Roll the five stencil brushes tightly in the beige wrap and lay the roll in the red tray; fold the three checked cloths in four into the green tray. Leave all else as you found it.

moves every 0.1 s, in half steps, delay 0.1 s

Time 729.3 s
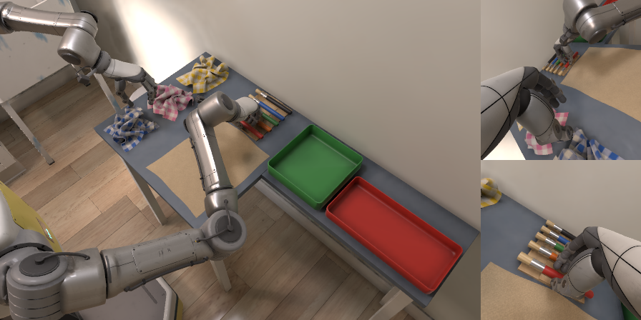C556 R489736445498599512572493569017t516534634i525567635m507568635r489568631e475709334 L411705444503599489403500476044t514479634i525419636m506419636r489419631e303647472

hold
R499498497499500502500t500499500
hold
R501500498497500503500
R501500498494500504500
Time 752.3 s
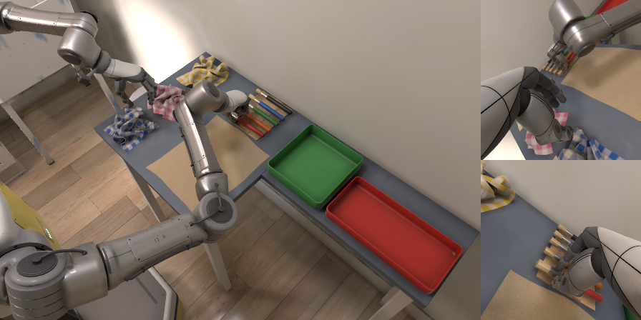C556 R483736451504600504572494569003t516536634i518563635m507548568r489547560e471706344 L411705444503599489403500476044t514479634i525419636m506419636r489419631e303647472

R499482497t500511497
R499484497t500511497
R501484498t501511497
R499484497t500511497
R499486497t500511497
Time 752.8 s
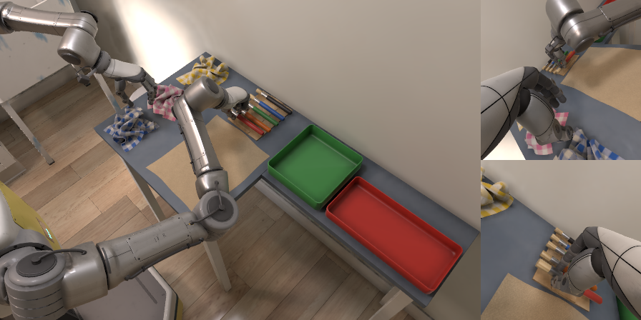C556 R483732451504600504572494569003t516537634i517564635m507548568r489547560e471705345 L411705444503599489403500476044t514479634i525419636m506419636r489419631e303647472

R500490496t500511497
R501494496t500511496
Rt500511496
Rt500511496
Rt500511497i502489496
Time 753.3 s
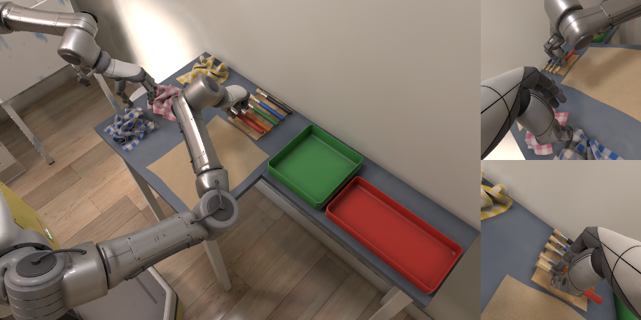C556 R483731451504600504572494569003t516537634i517564635m507548568r489547560e471704345 L411705444503599489403500476044t514479634i525419636m506419636r489419631e303647472

Rt500511497
R497496497t500511497
R496494494t500511497
R492492488t500511497
R486492480t500511497
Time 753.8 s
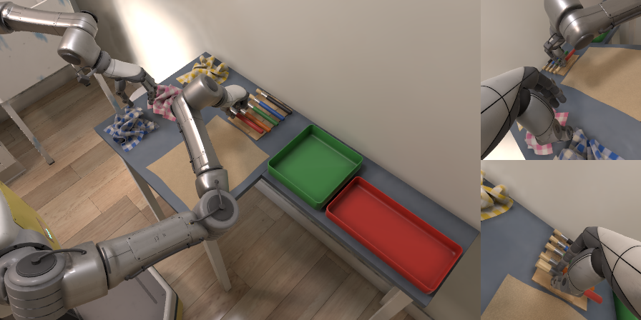C556 R482730450504600504572494569003t516536634i517563635m507548568r489547560e471704344 L411705444503599489403500476044t514479634i525419636m506419636r489419631e303647472

R478490473t500512497e509502486
R469492463498500499500t500512497
R461494451t500512497
R453498442498502499500t499511496
R448500438498504499500t499511496
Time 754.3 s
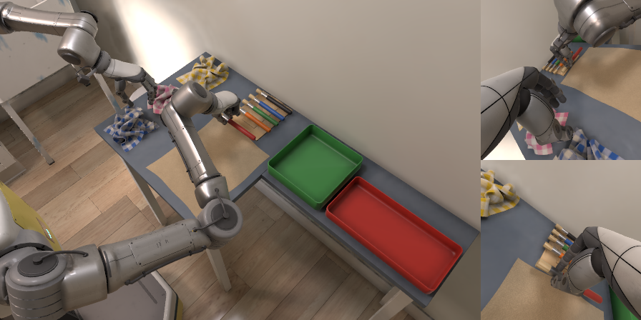C556 R472729439505600504573494569003t516537634i517564635m507548568r489547560e474708338 L411705444503599489403500476044t514479634i525419636m506419636r489419631e303647472

R445502435496504499500t499511496i501490497
R445502435t499511497e500520477
R445502437496502499500t499511497e501516479
R450506441t499511497i502489497
R459510450496502499500t499511497
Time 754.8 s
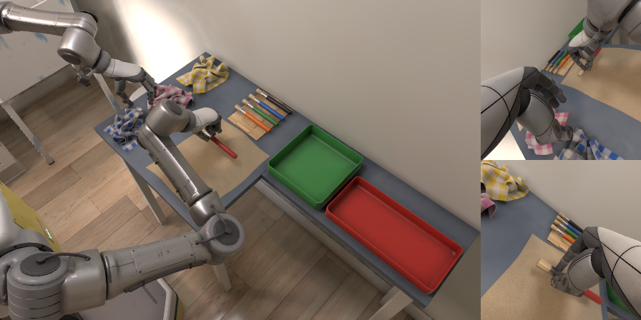C556 R460730425507600502574493567003t516537634i517564635m507548568r489547560e474714332 L411705444503599489403500476044t514479634i525419636m506419636r489419631e303647472

R467514462t499511497
R474518473t499511496
R484520481t499511496
R490516488t499511496
R495514492t499511497
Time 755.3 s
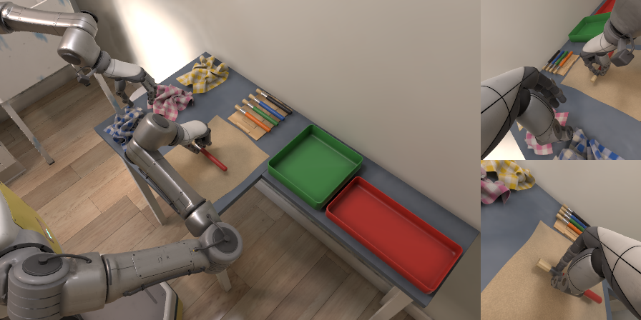C556 R454735419507600501574494567003t516537634i517564636m507548568r489547560e472719329 L411705444503599489403500476044t514479634i525419636m506419636r489419631e303647472

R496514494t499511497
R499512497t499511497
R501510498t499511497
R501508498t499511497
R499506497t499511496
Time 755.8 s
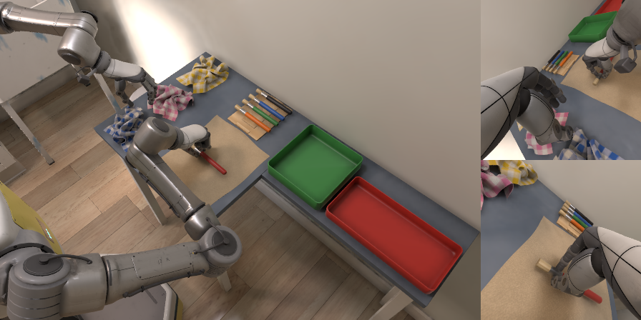C556 R453738418507600501574494567003t516537634i517564636m507548568r489547560e471721328 L411705444503599489403500476044t514479634i525419636m506419636r489419631e303647472

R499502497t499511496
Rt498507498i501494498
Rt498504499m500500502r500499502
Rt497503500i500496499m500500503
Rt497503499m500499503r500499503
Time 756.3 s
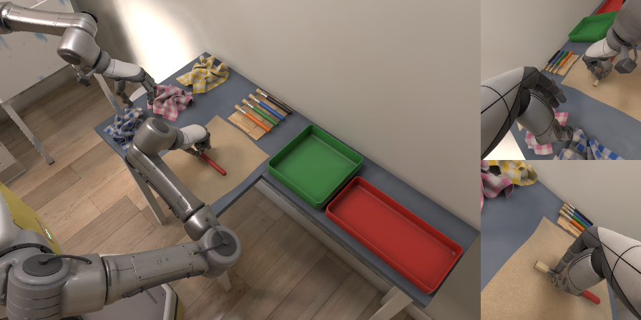C556 R453738418507600501574494567000t517540633i518561635m507548569r489546562e471721328 L411705444503599489403500476044t514479634i525419636m506419636r489419631e304647472

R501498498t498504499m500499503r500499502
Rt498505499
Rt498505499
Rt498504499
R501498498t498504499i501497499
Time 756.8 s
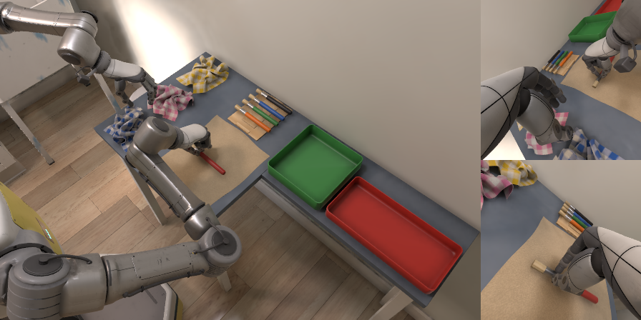C556 R453737418507600501574494567000t517542633i518559634m507547572r489545564e471720328 L411705444503599489403500476044t514479634i525419636m506419636r489419631e304647472

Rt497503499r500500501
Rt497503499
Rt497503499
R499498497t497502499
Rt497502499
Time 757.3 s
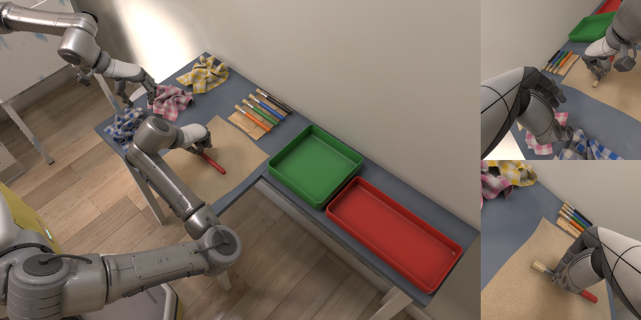C556 R453737418507600501574494567000t517543633i518558634m507547572r489545565e471720328 L411705444503599489403500476044t514479634i525419636m506419636r489419631e304647472

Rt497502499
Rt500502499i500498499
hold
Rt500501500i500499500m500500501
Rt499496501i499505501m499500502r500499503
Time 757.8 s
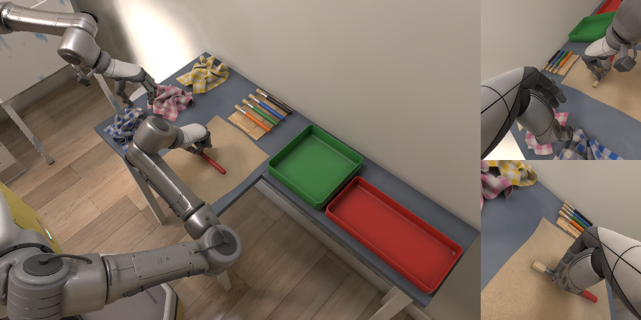C556 R453737418507600501574494567000t517543633i518558634m507547573r489545565e471720329 L411705444503599489403500476044t514479634i525419636m506419636r489419631e303647472

Rt498490502i498510502m500498504r500499505
Rt498488501i498512501m500498505r500499506
Rt498489501m500499504
Rt499495500
R501498498t500499500m500501502
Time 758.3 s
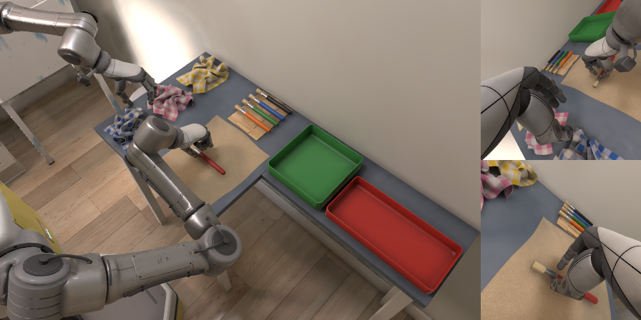C556 R453737418507600501574494567011t515530634i516570635m507546578r489544571e471720329 L411705444503599489403500476044t514479634i525419636m506419636r489419631e303647472

hold
Rm500501501
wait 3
R500502496
R500504496
R499496497
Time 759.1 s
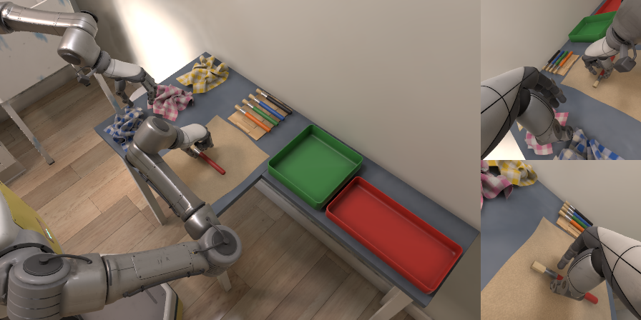C556 R453737418507600501574494567012t515531634i516570635m507547580r489544571e471720328 L411705444503599489403500476044t514479634i525419636m506419636r489419631e303647472

R501486498
R501478498
R501476498
R500476500
R500478500
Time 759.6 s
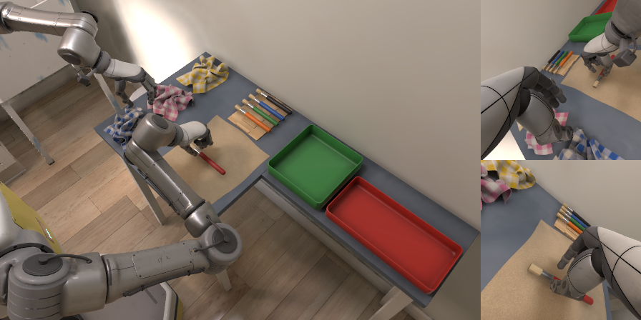C556 R454733419507600501574494567012t515531634i516570635m507547580r489544571e472719330 L411705444503599489403500476044t514479634i525419636m506419636r489419631e303647472

R501482498
R501488498
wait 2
R499498497
hold
R501498498
R506496502
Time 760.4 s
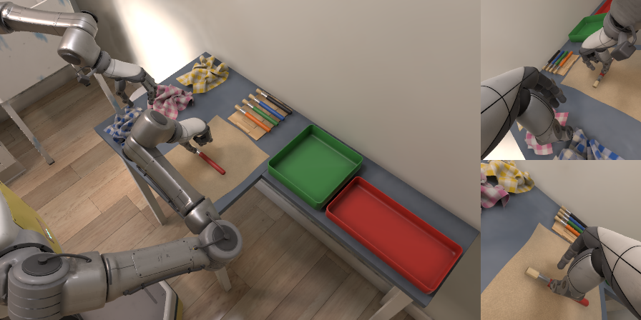C556 R454730419507600501574494567012t515531634i516570635m507547580r489544571e472718331 L411705444503599489403500476044t514479634i525419636m506419636r489419631e303647472

R514494509
R527492525
R540494541502500501500t500501500
R552496556t500503499i500497499e506472519
R561496565504500501500t500501500i500499500e506468524
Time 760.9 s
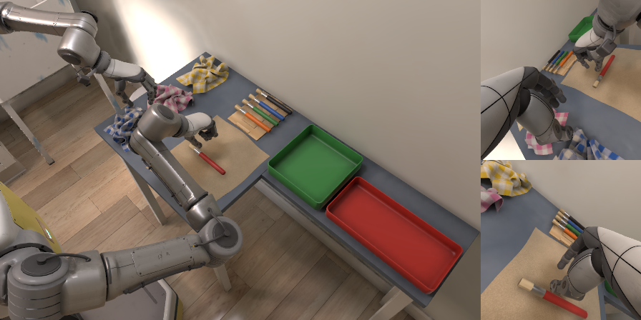C556 R460730426506600501574495567011t515531634i516570635m507547580r489544571e473714334 L411705444503599489403500476044t514479634i525419636m506419636r489419631e303647472

R564496569t500502500i500499500
R564496569504500501500t500505499i501495499m500500498r500500498
R564496569t500499500i500501500m499500501r500499500
R564496569504500501500t500502500i500498500m499500500
R563498566t499497501i499503501m500500502r500500501
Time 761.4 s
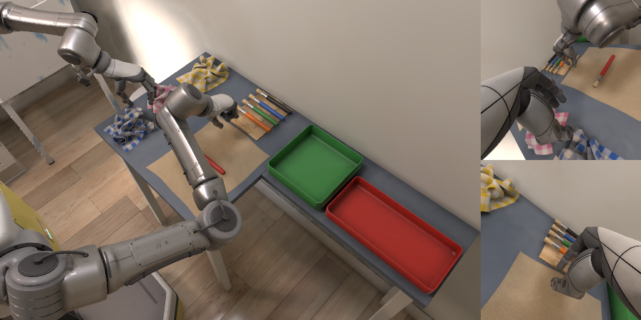C556 R477729444505600501574495567007t516534633i517568635m507547579r489543570e472706343 L411705444503599489403500476044t514479634i525419636m506419636r489419631e303647472

R559500560504500500500t500501500i500499500m500501500e488468538
R545506546t500498500i500501500m500500501
R533512532t500499500
R519518518
R512520509
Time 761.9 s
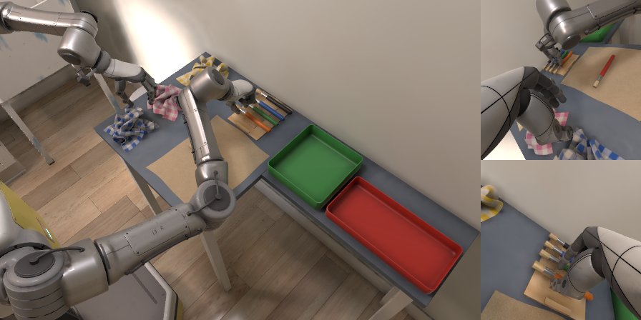C556 R489732457504600503574495567009t516533634i517569635m507547581r489544571e469701350 L411705444503599489403500476044t514479634i525419636m506419636r489419631e303647472

R504520501
R501518498
R499514497
R501510498
R499508497
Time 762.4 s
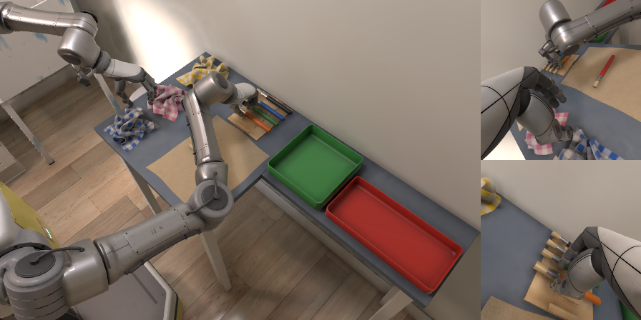C556 R489736458505600503574494567009t516533634i517569635m507547581r489544571e468703350 L411705444503599489403500476044t514479634i525419636m506419636r489419631e303647472

R499506497
hold
R501500498
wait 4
Rt501502500i500498500
Rt501504500i500497500
hold
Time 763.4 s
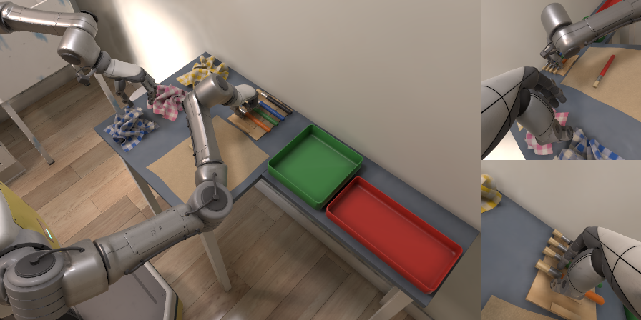C556 R490738458505600503574494567009t516533634i517568635m507547581r489544571e468703350 L411705444503599489403500476044t514479634i525419636m506419636r489419631e303647472

Rt501504500i500496500
hold
Rt500503500i500496500
R499500497t500502499i500498499m500500499
Rt500507498i501494498m500500497r500500498
Rt500508497i501493497m500500496r500500497
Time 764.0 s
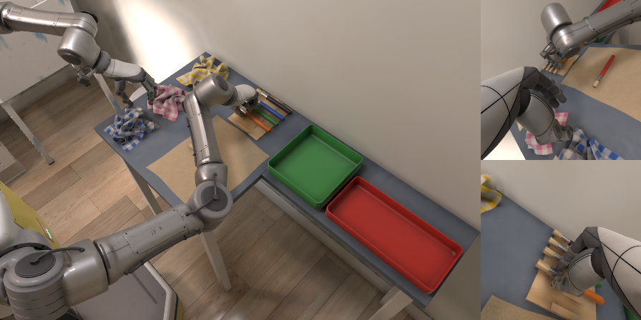C556 R489738458505600503574494567003t516536634i517565635m507547580r489544571e468703350 L411705444503599489403500476044t514479634i525419636m506419636r489419631e303647472

Rt500508498i501493498r500500497
Rt500508498m500500497r500500497
Rt500507498m500500497r500500497
Rt500507498m500500497r500500497
R501498498t500507498m500500497r500501497
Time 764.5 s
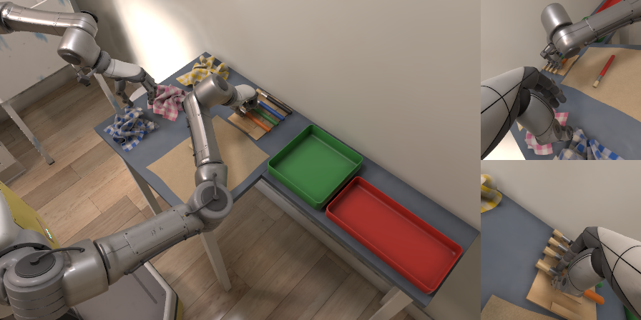C556 R489738458505600503574494567003t516537634i517564635m507547575r489544566e468704350 L411705444503599489403500476044t514479634i525419636m506419636r489419631e303647472

R501494498
R499490497t500507498m500500497r500501497
R500484496
R498478495t500507498m500500497r500501497
R495476492
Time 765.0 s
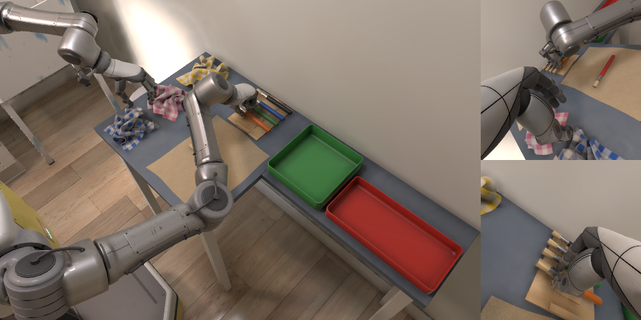C556 R489735458505600504574494567003t516537634i517564635m507547571r489545562e468703350 L411705444503599489403500476044t514479634i525419636m506419636r489419631e303647472

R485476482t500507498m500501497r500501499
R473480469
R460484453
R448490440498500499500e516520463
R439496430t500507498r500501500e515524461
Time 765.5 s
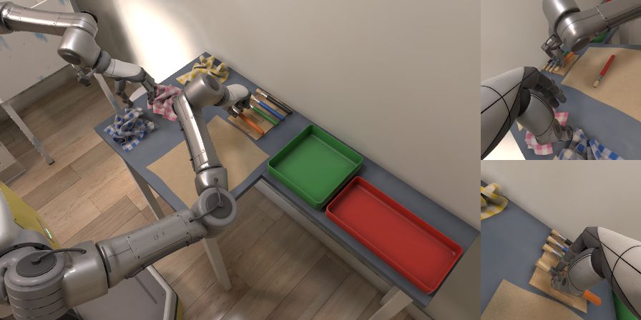C556 R481731449505600504574494567003t516537634i517564635m507548568r489546561e471705344 L411705444503599489403500476044t514479634i525419636m506419636r489419631e303647472

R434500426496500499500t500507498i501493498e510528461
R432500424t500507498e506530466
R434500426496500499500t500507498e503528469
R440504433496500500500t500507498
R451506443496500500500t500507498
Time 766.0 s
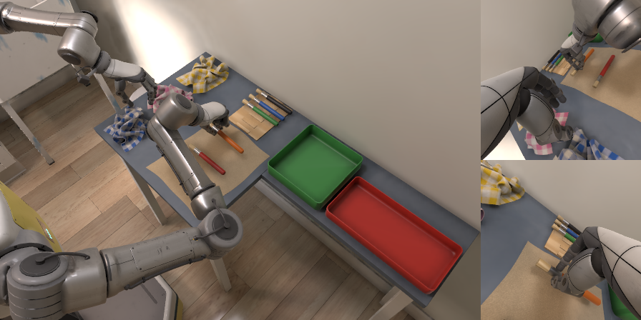C556 R465731431507600503574493567002t516538634i517564635m507548568r489547560e473713334 L411705444503599489403500476044t514479634i525419636m506419636r489419631e303647472

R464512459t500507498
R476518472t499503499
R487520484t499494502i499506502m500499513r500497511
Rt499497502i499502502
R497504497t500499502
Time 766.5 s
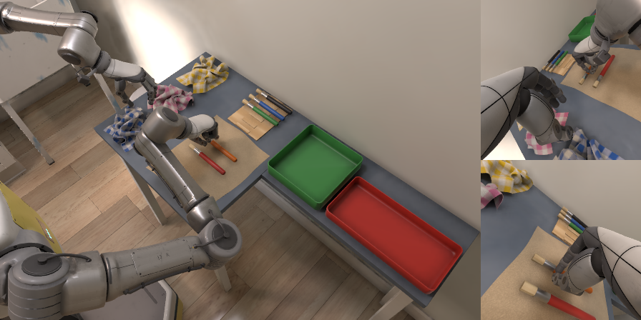C556 R459735425507600501574494567000t517540634i517562635m507547578r489544569e472718331 L411705444503599489403500476044t514479634i525419636m506419636r489419631e303647472

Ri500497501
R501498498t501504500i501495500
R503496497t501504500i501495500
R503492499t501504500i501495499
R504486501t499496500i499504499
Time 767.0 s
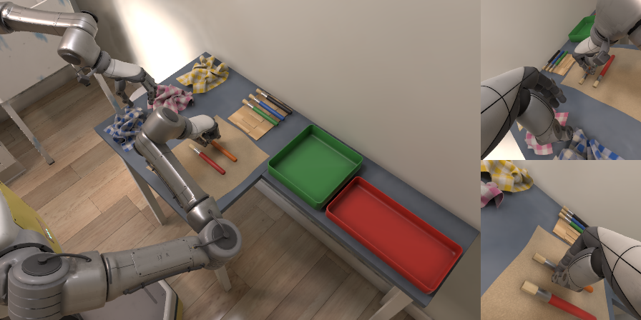C556 R459734425506600501574494567000t517543635i518557636m507547581r489544571e472717332 L411705444503599489403500476044t514479634i525419636m506419636r489419631e303647472

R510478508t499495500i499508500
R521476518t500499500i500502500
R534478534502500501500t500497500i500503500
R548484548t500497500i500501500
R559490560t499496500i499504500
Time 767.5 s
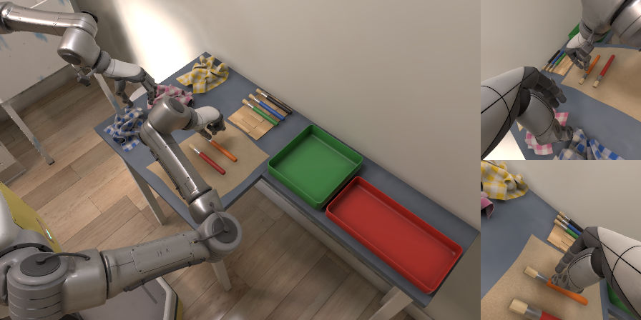C556 R466730432506600501574495567000t517539634i517562635m507547581r489544571e472712336 L411705444503599489403500476044t514479634i525419636m506419636r489419631e303647472

R565494567504500501500t500498500i500502500e499468532
R566496569t499497500i499503500e498464535
R566496569504500500500t500498500
R566496569504500500500t499497500i499503500
R567496567
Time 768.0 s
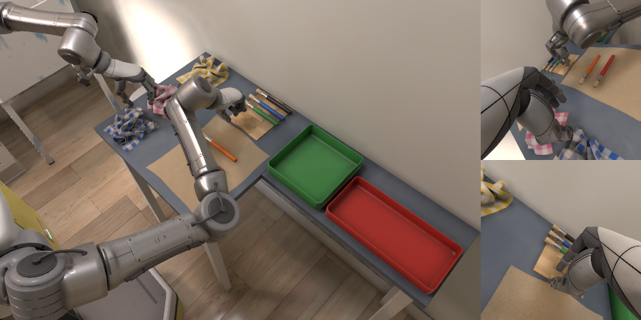C556 R484729452504600502574495567007t516534635i517566636m507547581r489544571e471703346 L411705444503599489403500476044t514479634i525419636m506419636r489419631e303647472

R562498564504500500500t500498500i500502500
R551504553
R537510537504500500500
R524516522
R513518511
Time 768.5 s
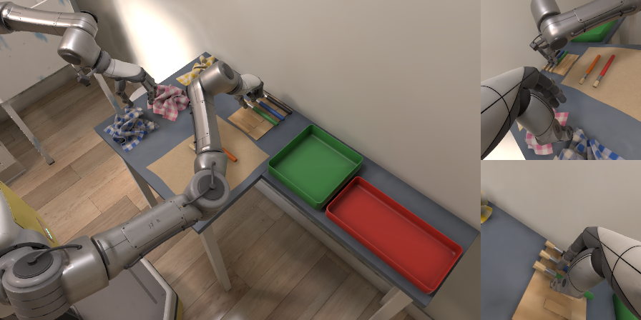C556 R495732463504600503574495567009t516533634i517568636m507547581r489544571e466698356 L411705444503599489403500476044t514479634i525419636m506419636r489419631e303647472

R507520505
R502518501
R501516498
R499512497
R500510496
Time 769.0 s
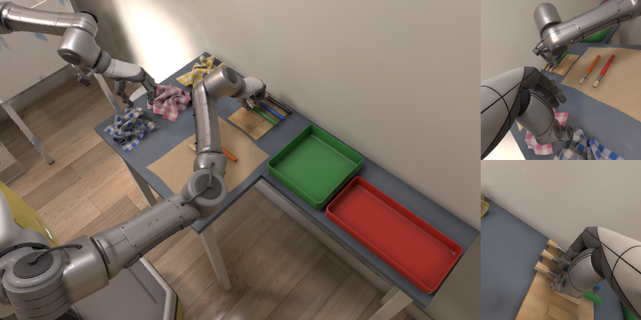C556 R496737464504600504574494567009t516533634i517568636m507547581r489544571e464700356 L411705444503599489403500476044t514479634i525419636m506419636r489419631e303647472

R499506497
R499504497
R499502497
R500502496
hold
hold
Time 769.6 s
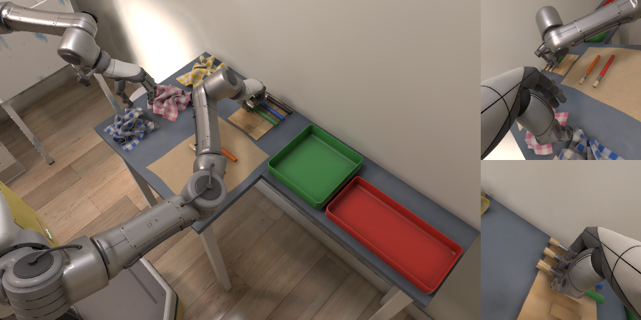C556 R495738464504600504574494567008t516533634i517568636m507547581r489544571e464700356 L411705444503599489403500476044t514479634i525419636m506419636r489419631e303647472

Rt500503500i500497500
Rt501505500i500495500
hold
Rt501506500i501494500
Rt501504499i501496499m500500499r500500499
Rt501505498i501495498m500500497r500500497
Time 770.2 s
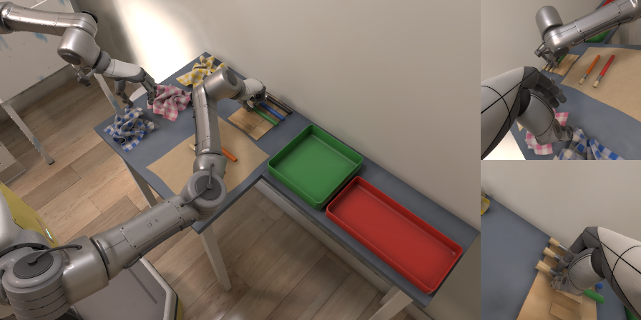C556 R495737464504600504574494567004t516536635i517564636m507547581r489544571e464700356 L411705444503599489403500476044t514479634i525419636m506419636r489419631e304647472

Rm500500496
Rr500500497
Rm500500497r500500497
hold
hold
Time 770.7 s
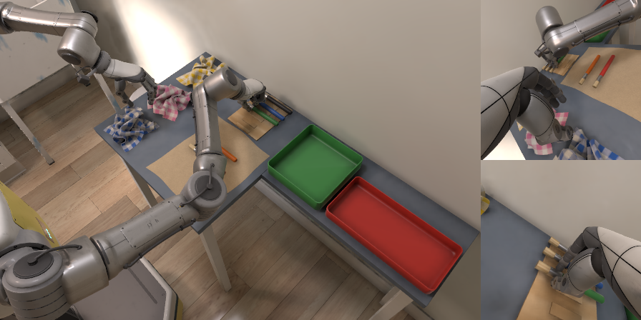C556 R495738464504600504574494567004t516536634i517564635m507548575r489544566e464700356 L411705444503599489403500476044t514479634i525419636m506419636r489419631e303647472

R501496498m500500498r500501499
R500490496e504490501
R493480491
R485472482
R468472465
R451478448
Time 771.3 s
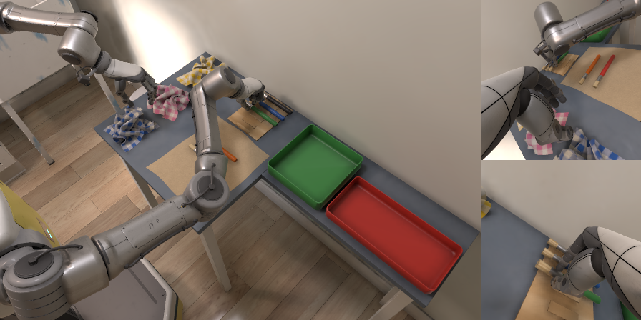C556 R494734462505600504574494567004t516536634i517564635m507548574r489545565e467700353 L411705444503599489403500476044t514479634i525419636m506419636r489419631e303647472

R438488432499500497500
R426494423496500499500
R422498418494500498500e515532454
R421498415e512530457
R421500415494500498500e506530462
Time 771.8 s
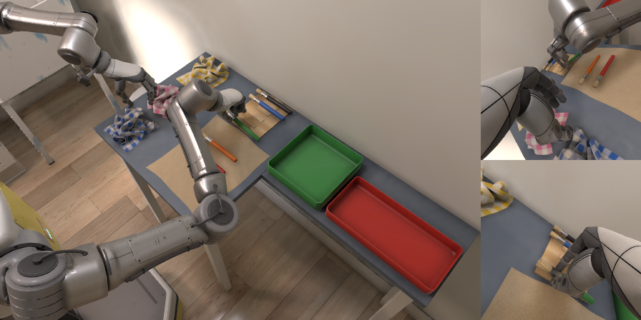C556 R476731444507600504574492567003t516536634i517563635m507548574r489545565e472709340 L411705444503599489403500476044t514479634i525419636m506419636r489419631e303647472

R421500415t500502500e501532468
R420500417494500500500e497530473
R436500431t500498501i500501501m499500507r500499506
R467498462t500502501i500499501
R490500488m500500505r500499505
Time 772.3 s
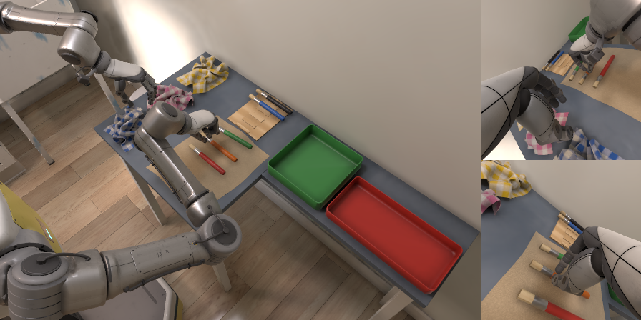C556 R458732425508600501574493567000t517539634i518560635m506547579r489544570e472716333 L411705444503599489403500476044t514479634i525419636m506419636r489419631e303647472

Rt501504500i500497500
Rt501505500i500496500
Ri500496500
R501496498t500504499i500496499m500500499r500500499
R506494502t501505498i501495498m500500497r500500497
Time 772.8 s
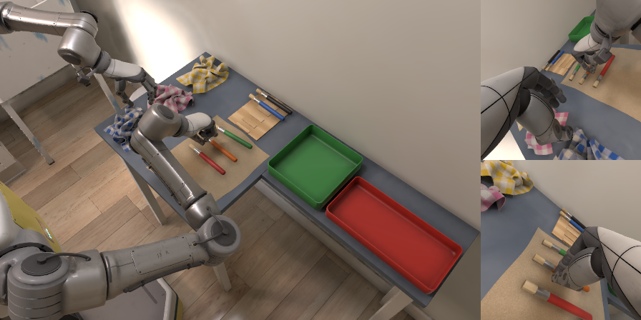C556 R457732425508600500574494567000t517544635i518557636m507547580r489544571e471716333 L411705444503599489403500476044t514479634i525419636m506419636r489419631e304647472

R515490512
R529488526t500502499i500498499m500500499r500500499
R542488541501500503500t500499500i500501500m500500502r500500502
R556492555t499495500i499505500m500500503
R564494564501500503500t500497500i500503500r500500502
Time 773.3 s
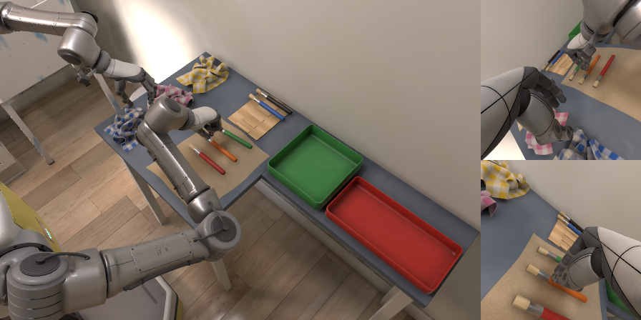C556 R464730431506600500574495567000t517543634i518558635m507547579r489543570e472712337 L411705444503599489403500476044t514479634i525419636m506419636r489419631e303647472

R569496568501500503500t499495500i499505500e500462534
R570494569503500503500t500498500i500502500
R572496570503498503500t499495500i499505500
R570496569503498503500t500498500i500502500
R570496569503500503500t499496500i499505500
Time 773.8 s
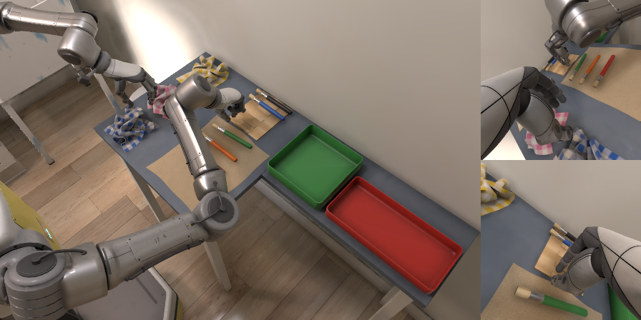C556 R482729450503600499574498567002t516537634i517564635m507547580r489544571e470702348 L411705444503599489403500476044t514479634i525419636m506419636r489419631e303647472

R569496568t500498500i500502500
R567498566502500501500t499496500i499504500
R557502558502500501500t500498500
R542508541t500498500
R527514525504500500500t500499500
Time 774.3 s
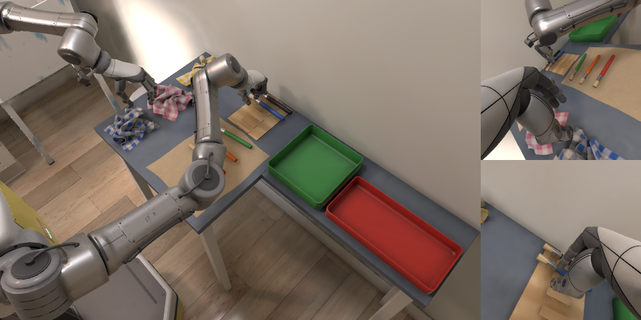C556 R498730467499600499574501567008t516533634i516568635m507547580r489544571e461690364 L411705444503599489403500476044t514479634i525419636m506419636r489419631e303647472

R517518513i500501500
R509520505
R503520499501500498500
R499518497
R497514497
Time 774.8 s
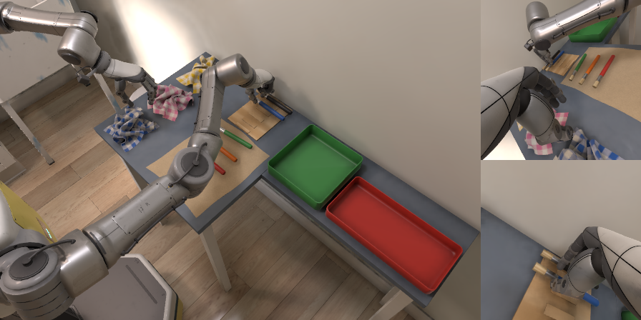C556 R502735470500600500574500567010t516532634i517569635m507547580r489544571e457691367 L411705444503599489403500476044t514479634i525419636m506419636r489419631e303647472

R500510496
R500508496
hold
R497502497
hold
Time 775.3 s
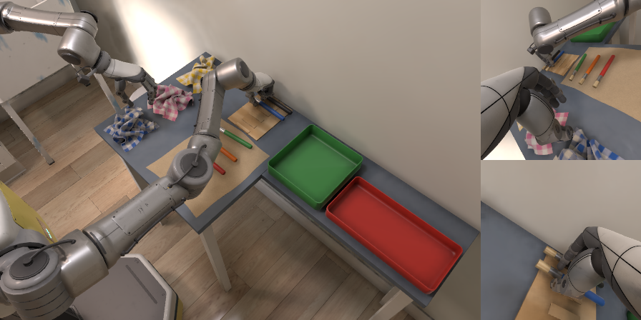C556 R502738470500600500574500567010t516532634i517569635m507547580r489544571e457692367 L411705444503599489403500476044t514479634i525419636m506419636r489419631e303647472

hold
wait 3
R498500493
Rt500499500
hold
hold
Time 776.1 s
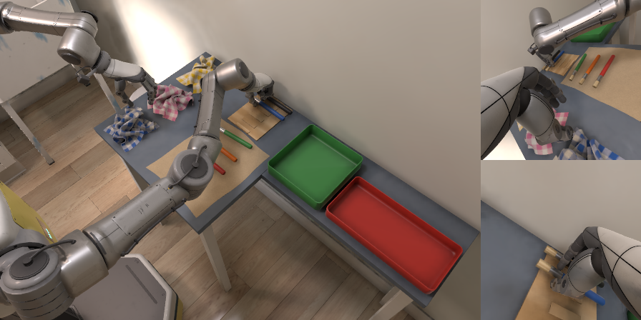C556 R502738470500600500574500567010t516532634i517569635m507547580r489544571e457692366 L411705444503599489403500476044t514479634i525419636m506419636r489419631e303647472

Rt500502500i500499500
Rt501504500i500496500
hold
Rt500504500i500495500
Rt501503500i501495500
Rt500501500i500499500
Rt500505499i501493498m500500499r500500499
